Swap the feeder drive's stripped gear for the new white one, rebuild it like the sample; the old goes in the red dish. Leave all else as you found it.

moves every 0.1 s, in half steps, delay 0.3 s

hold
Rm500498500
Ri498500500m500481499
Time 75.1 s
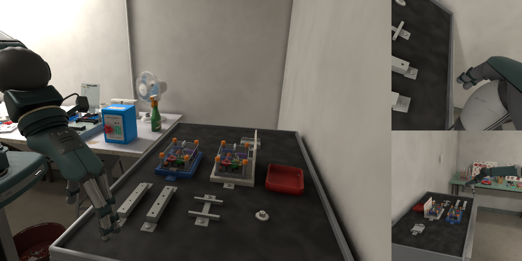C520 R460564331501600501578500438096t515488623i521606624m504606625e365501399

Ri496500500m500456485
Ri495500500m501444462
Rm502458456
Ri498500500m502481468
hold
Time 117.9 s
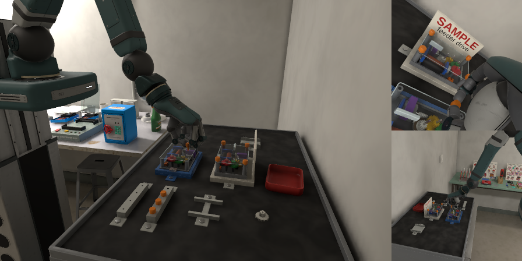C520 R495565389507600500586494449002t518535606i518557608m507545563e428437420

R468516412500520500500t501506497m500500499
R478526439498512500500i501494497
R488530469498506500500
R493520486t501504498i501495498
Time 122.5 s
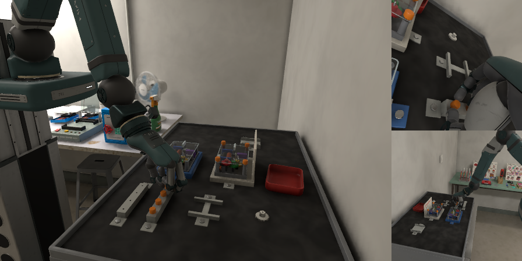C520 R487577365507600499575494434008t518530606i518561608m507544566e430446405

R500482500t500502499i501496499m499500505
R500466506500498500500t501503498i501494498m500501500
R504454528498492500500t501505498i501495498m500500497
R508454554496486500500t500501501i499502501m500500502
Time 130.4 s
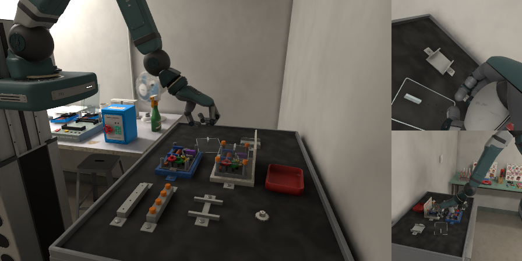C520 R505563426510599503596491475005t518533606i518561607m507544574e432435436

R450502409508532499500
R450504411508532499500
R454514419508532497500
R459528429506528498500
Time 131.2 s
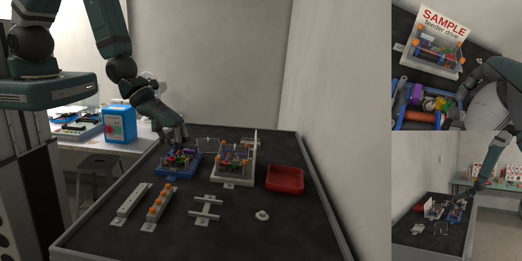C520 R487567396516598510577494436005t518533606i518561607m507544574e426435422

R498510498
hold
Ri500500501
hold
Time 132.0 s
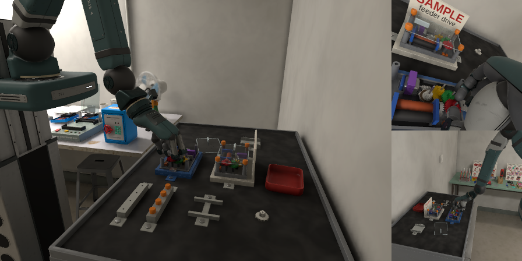C520 R486572394516598510575494434004t518533606i518561607m507544574e430439418

Rt500499499i500499499
Rt500501498i500497498m500500498
Rt501503497i501497497m500500497
R500496500i501497498m500500497
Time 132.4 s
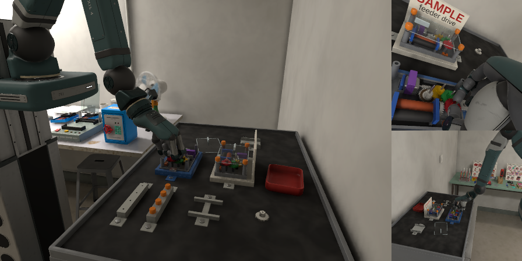C520 R486573394516598510575494434000t518536607i519556609m507544574e430439418

R500492500t501504498i501496498m500500497
R500486500t500504499m500500497
R500480500m500500497
R500476500m500500497
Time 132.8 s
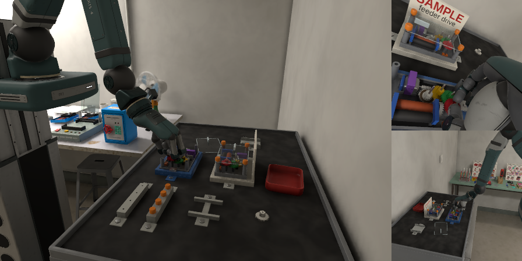C520 R486572394516598510575494434000t518536605i519556607m507544571e430439418

R500476500m500500497
R500486500
Ri500495498m500500497
hold
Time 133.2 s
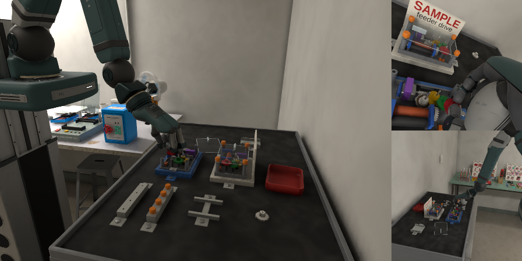C520 R486567394516598510575494434000t518536606i519556607m507544567e426436420

hold
R499496518500496500500t501506497m500501498
R499492540500492500500i501494497
R499494566500486500500t501507497
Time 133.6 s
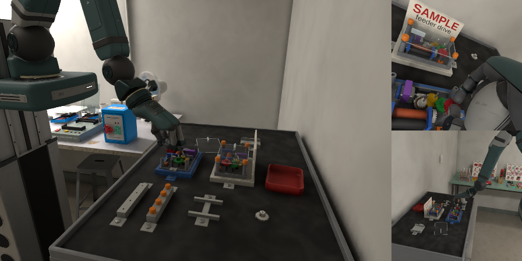C520 R486567394516598510575494434000t518536606i519556608m507544564e426435420

R498498588500480500500
R497502602500476500500
R499506604500476500500
R499526596502478500500
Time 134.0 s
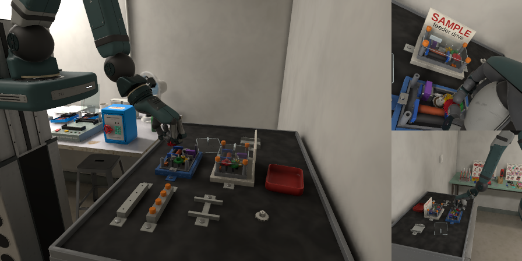C520 R486565404515598511580494441000t518536606i519556608m507545563e425434424

R500548582502480500500
R502556554500486500500
R502552528
R499536512
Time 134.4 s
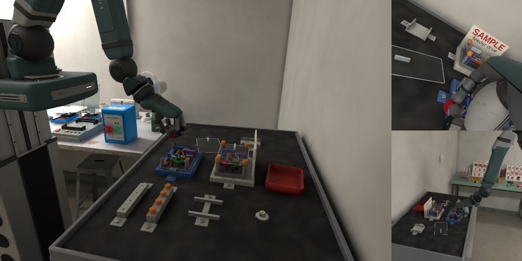C520 R485569424513598513589494455000t518536606i519556608m507545563e428434432

R498522504
R500510502
R500504502500500500500
hold
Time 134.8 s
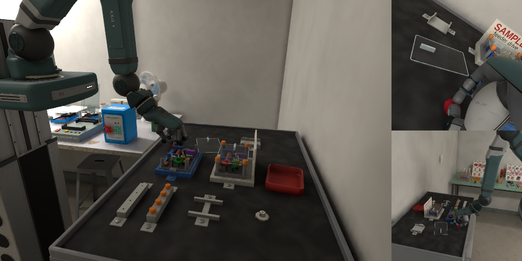C520 R485579430513598514591494459000t518536606i519556608m507545563e438442433

hold
Rt501505498i501495498
Rt500502499i500498499
Rt500499500i500501500
Rt500496500i500503500
Ri500504500
hold
Rt500500501i500503500m500499504
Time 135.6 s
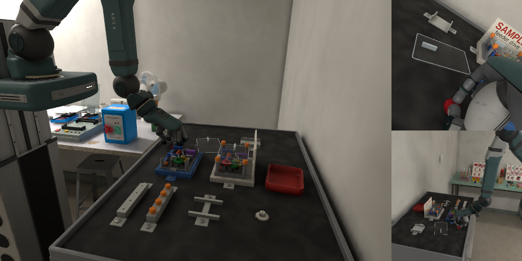C520 R485580430513598514591494459000t518536606i519556608m507545563e440443433

Rt500501500m500498507
Rm500499508
Rm499500506
Rm499500504
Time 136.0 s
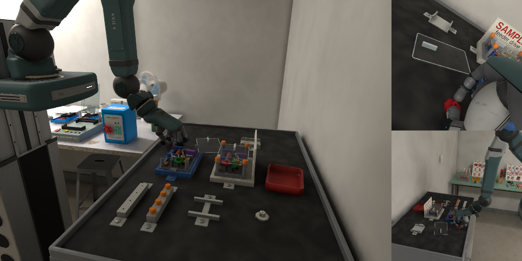C520 R485580430513598514591494459005t518533607i519560608m507544565e440443433

R500496500i500499499m500500504
R500480500t500502499i500497498m500500501
R500460496t499500500i500499499m500500501
R501436486498502500500t500502499i500498499
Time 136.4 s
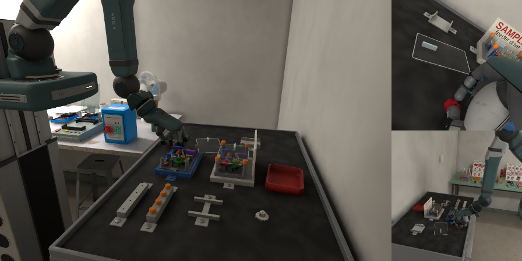C520 R485580430513598514591494459004t518534606i519561608m506543572e440443433

R506424468496504500500t500503499i500497499m500500498
R510444437496510500500t501505498i501495498m500500497
R514470411496516500500m500500497
R517488397496518500500t500498502i500502502m500500502
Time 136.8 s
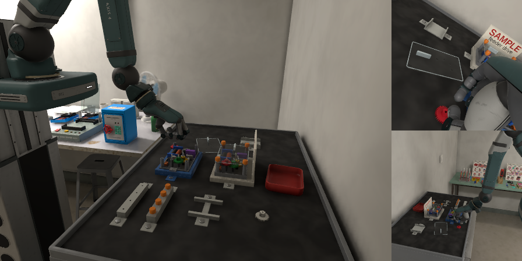C520 R485569428513598513591493459002t518535606i519559607m506543574e428433434

R515500395494516502500m500500502
R511514399494514502500t499496502i499504502m500500502
R510526411496514500500m500501502
R506538441496508500500
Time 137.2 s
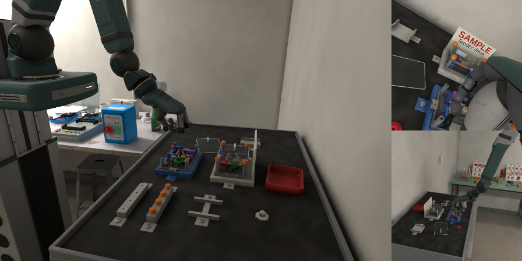C520 R488563412514599509586492450000t518539604i519556606m506543571e425432429

R500542474
R497534490
R498520496
R500510498
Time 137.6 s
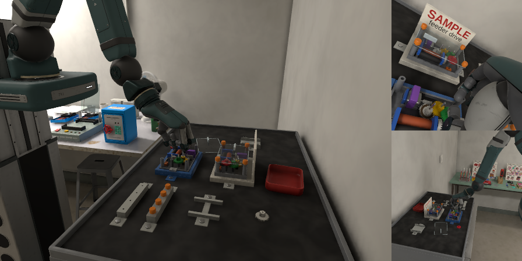C520 R491569394513599505582492443002t518535606i518560608m506544574e430439419

hold
hold
Rt500505500i500496500
hold
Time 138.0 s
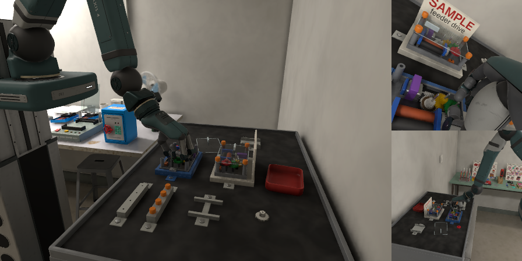C520 R491573393513599504581491443002t518535606i518559607m506544574e432441418

Ri500495500
R500500500t500499499i500500499
Rt500502498i501498498m500500498
Rt500504496i501496497m500500497
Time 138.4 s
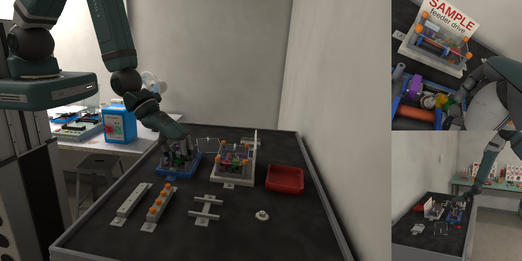C520 R491573393513599504581491443000t518537607i518557608m506544574e432441418

Rt500504497
R500496500t500504498m500500497
R500490500t500503499i500498499m500500497
R500482500t500501500i500499500m500500497
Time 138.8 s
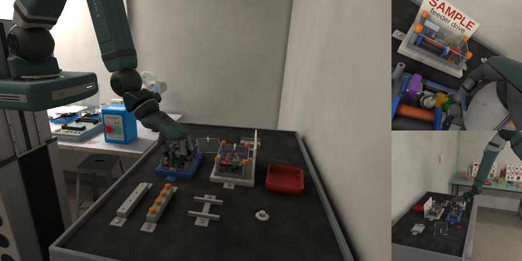C520 R491573393513599504581491443000t518537606i519557607m506544573e432441418

R500476500m500500497
R500472500
R500472502t500502499
R500482502
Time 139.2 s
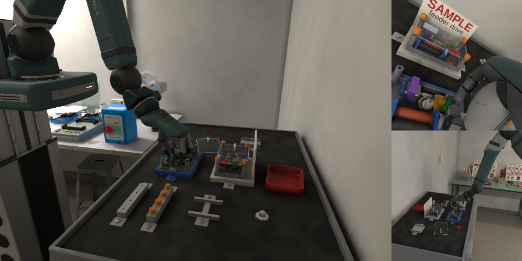C520 R491571393513599504581491443000t518536606i519557607m506544569e430439419

hold
hold
R509496483500502500500i500498499
R518494465500504500500t500502499
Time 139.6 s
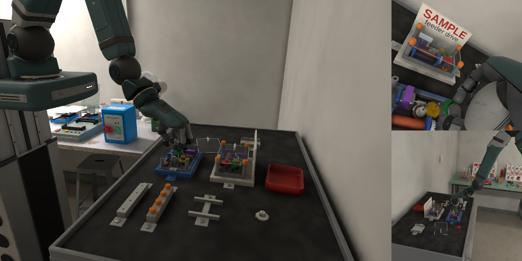C520 R491566393514599504581491443000t518537606i519556607m506544567e427436421

R530496444500508500500
R537504429500510500500m500500499
R537526429500508500500
R530548440500508500500t500503499i500497499
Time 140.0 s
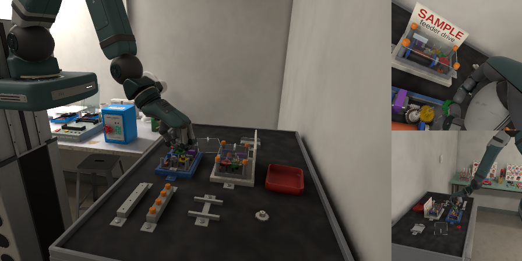C520 R493565388513599504580491441000t518537606i519556607m506544567e428437418

R519554461t500504498m500500498
R507548481i501496498
R500534494i501497498m500501498
R498522498t500502499i500498499
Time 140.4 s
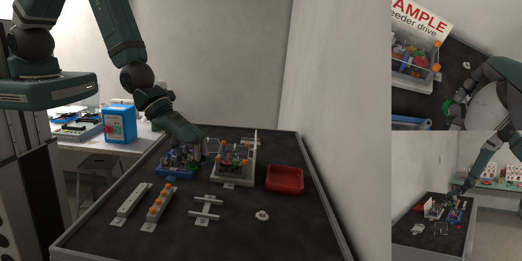C520 R500571376513599504577492436000t518537606i519556607m506544566e433444412

hold
Rm500499501
hold
hold
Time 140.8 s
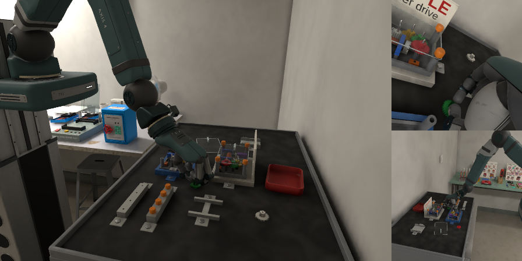C520 R501579373514599503576492436000t518537606i519556608m506545564e437451409

Rt500501500i500499500
Rt500499500i500499500m500501499
Rt500498500i500502500
Rt500497501i500503500
Rt500497500
R500500500t500499500i499503500m500499504
Rt500499500m500500506
Rm500500506
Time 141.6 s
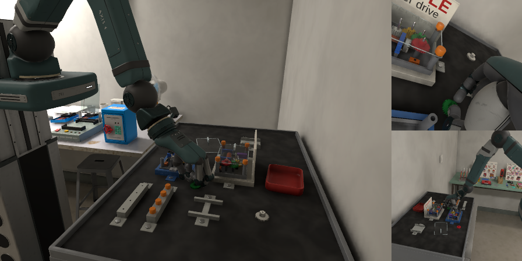C520 R501579373514599503576492436003t518534606i519559608m506545564e437451409

Rm500500502
Rm500500502
Rm500500502
hold
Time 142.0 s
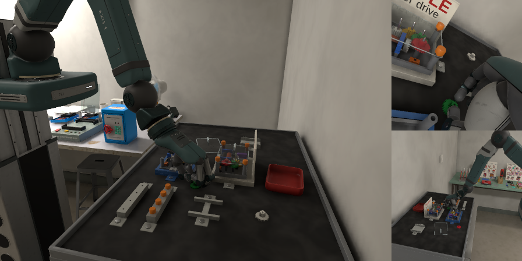C520 R501579373514599503576492436004t518534606i518561608m507544570e437451409

Rm500500502
R500490500498498500500m500500502
R500474500498496502500
R498464506496490506500
R497460516491482511500m500499501
R494464526489476515500
